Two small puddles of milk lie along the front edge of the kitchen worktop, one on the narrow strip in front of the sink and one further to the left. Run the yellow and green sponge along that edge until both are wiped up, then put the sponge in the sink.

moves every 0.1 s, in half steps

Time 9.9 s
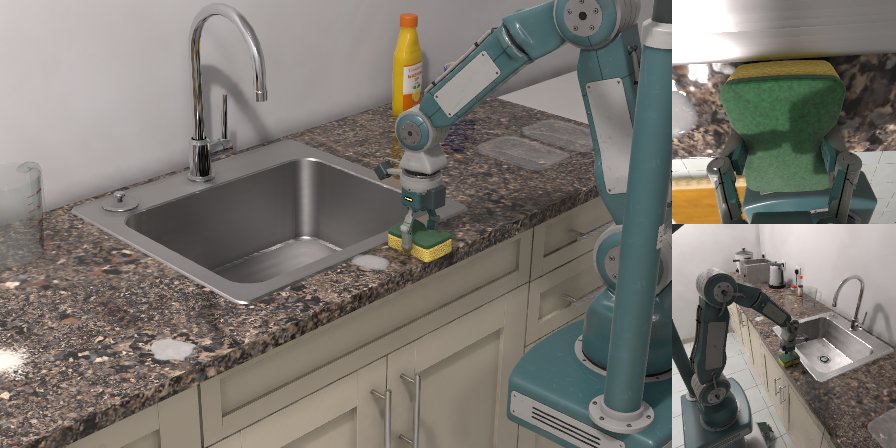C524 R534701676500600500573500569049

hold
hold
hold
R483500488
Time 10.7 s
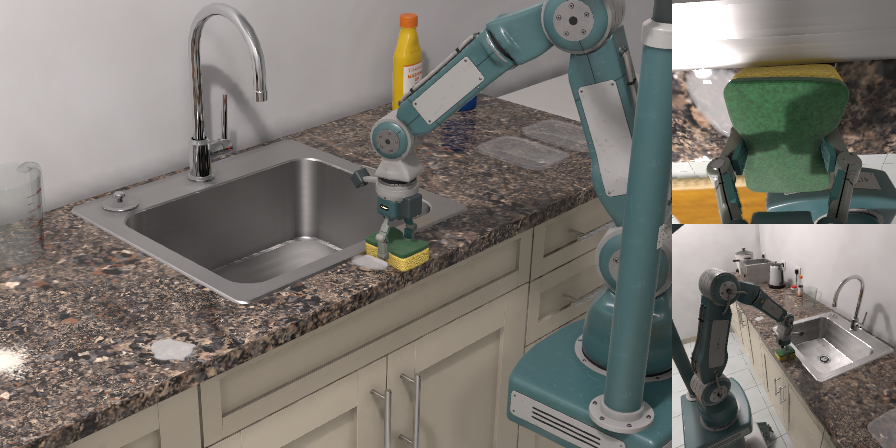C524 R522701666500600500573500569049

R436498438
R436500438
R437500440
R445500446
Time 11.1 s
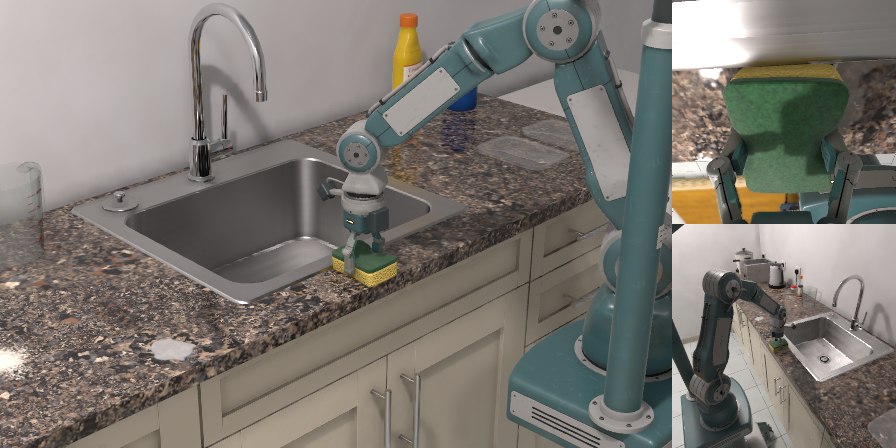C524 R510701654500600500573500569049

R457498458
R474498477
R491498492
hold
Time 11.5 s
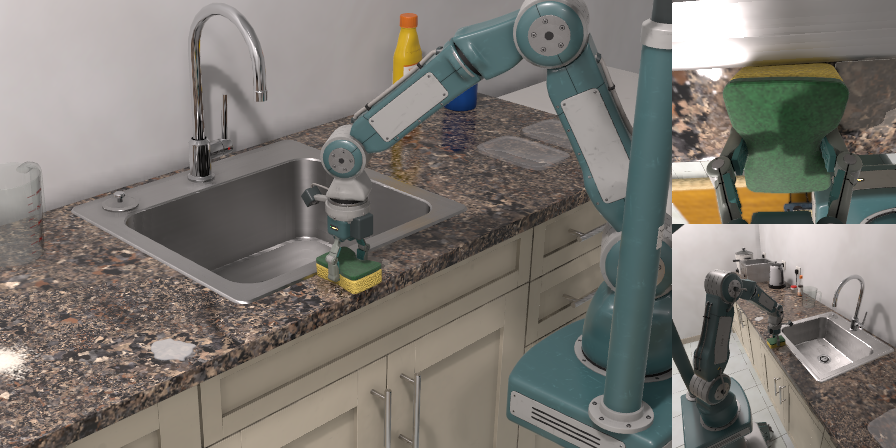C524 R503701649500600500573500569049

hold
R501500502500500500500
B500505500
B501514500
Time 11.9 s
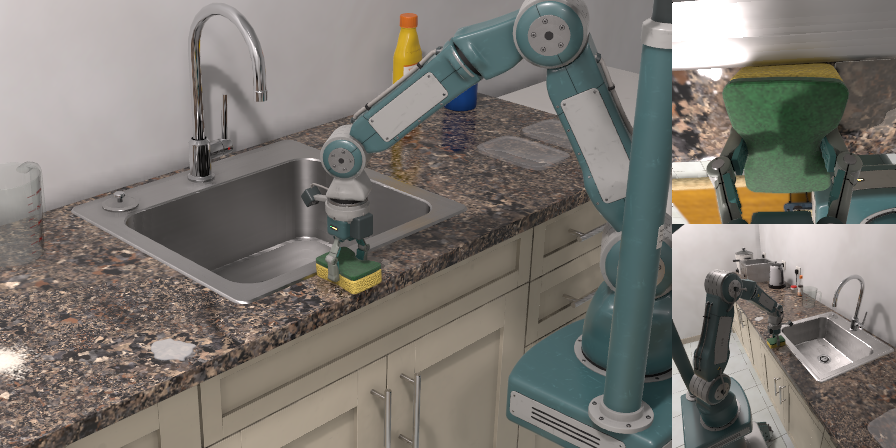C524 R503701648500600500573500569049

B502524500
B502534500
B502543500
B503550500
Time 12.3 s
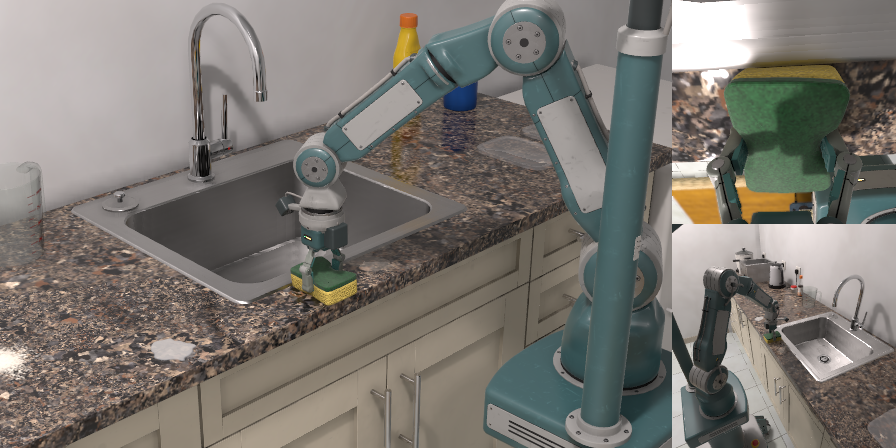C524 R491701637500600500573500569049

B504556500
R499498498 B504560500
B504563499
B504566499
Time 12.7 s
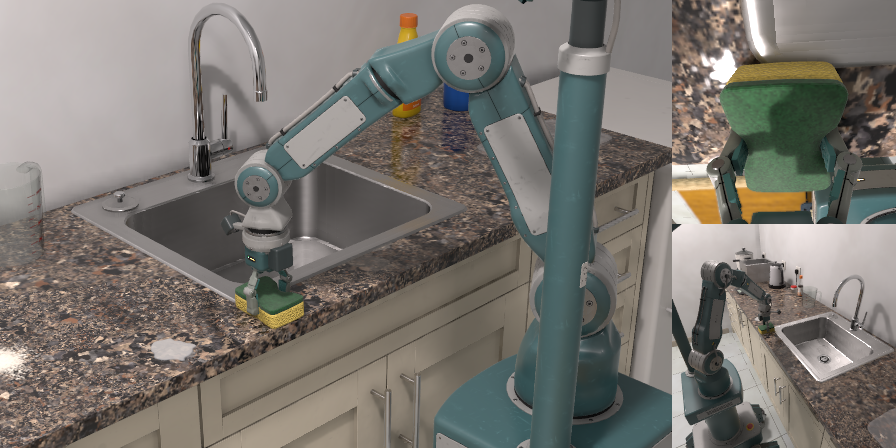C524 R470701619500600500573500569049

B504567500
B504567500
B504565500
B504561500
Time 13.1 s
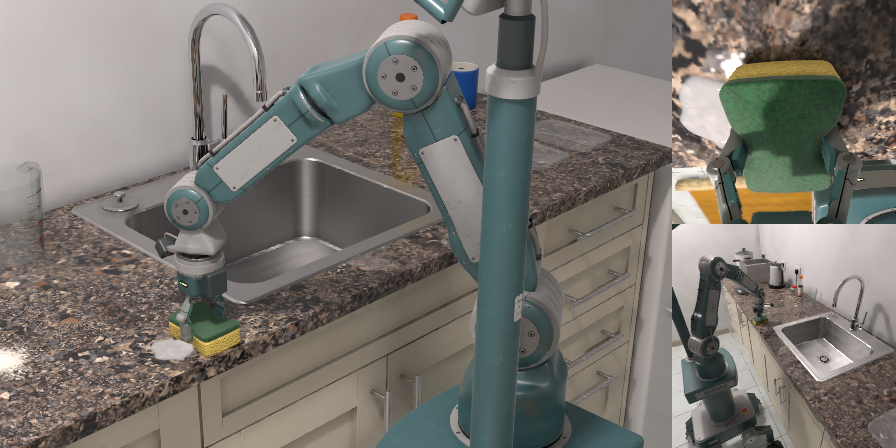C524 R448701599500600500573500569049

B504556500
B503551500
B503544500
B502536500
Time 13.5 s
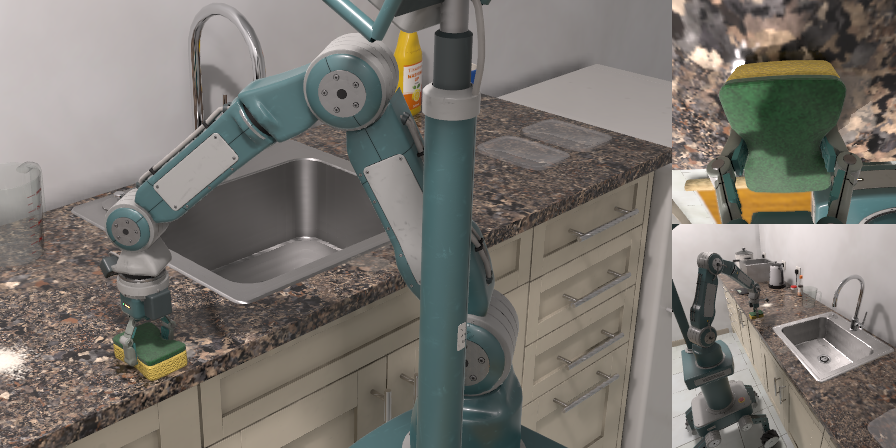C524 R432701585500600500573499569049

B502527500
B501517500
B501507500
hold
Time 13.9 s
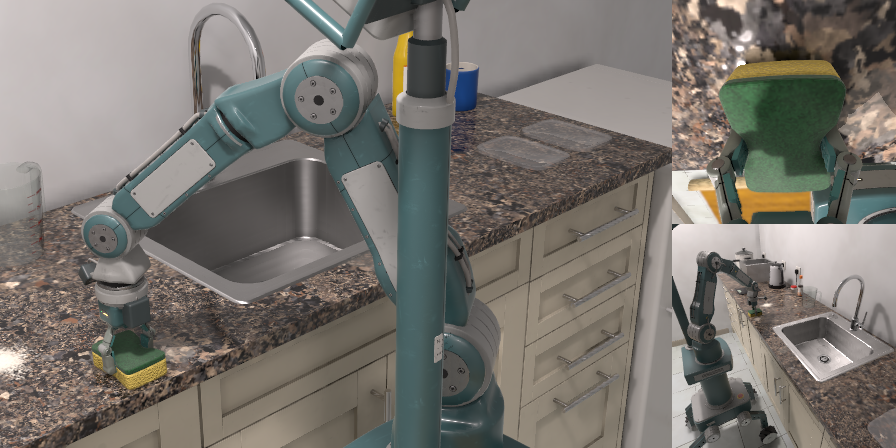C524 R427701581500600500573500569049

hold
hold
hold
hold
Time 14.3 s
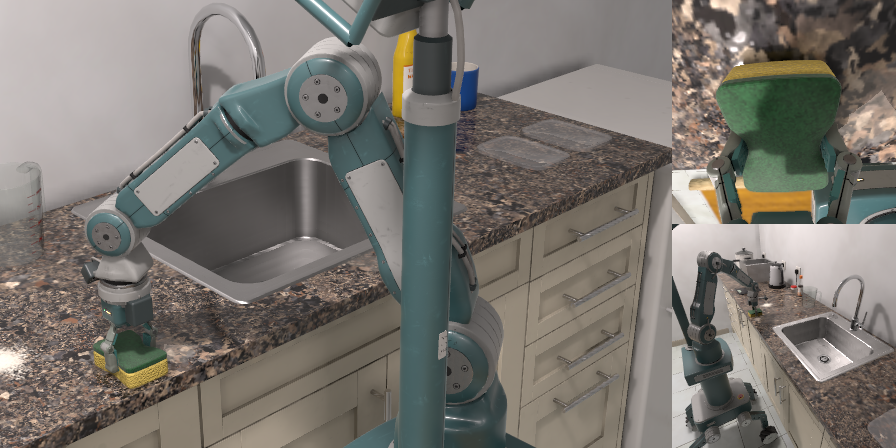C524 R428701582500600500573500569049

hold
hold
hold
hold
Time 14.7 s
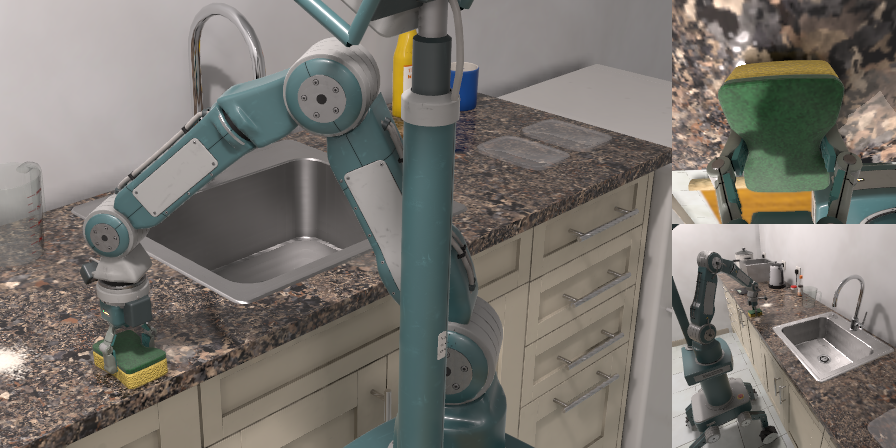C524 R428701581500600500573500569049

R505474513
R512452531
R520446561
R529450589
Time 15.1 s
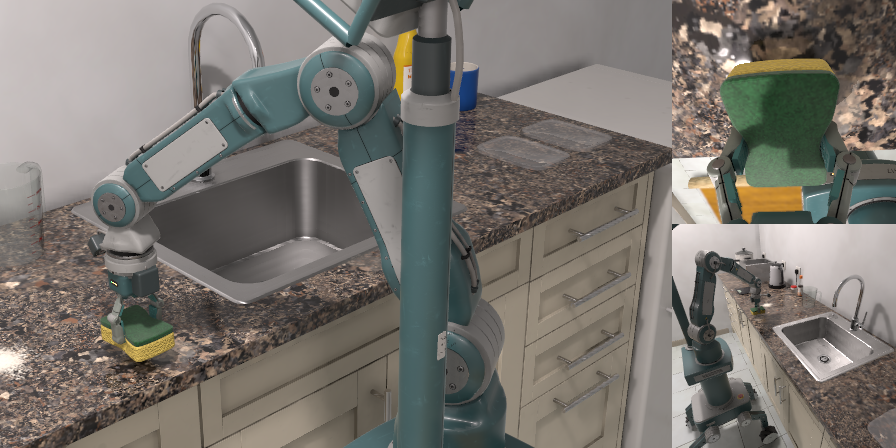C524 R431692591500600500573500569049

R535468610
R539486617
R539496622
R539496622
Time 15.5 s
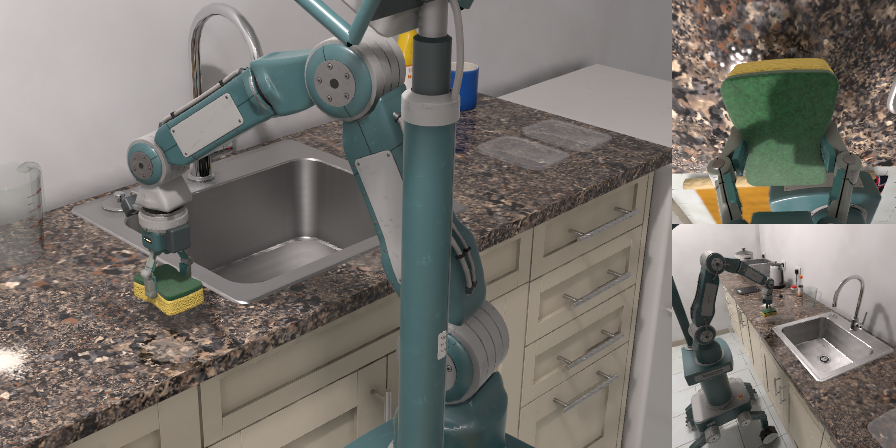C524 R439689617500600500573500569049

R539498622
R539498622
R539498622
R538498623
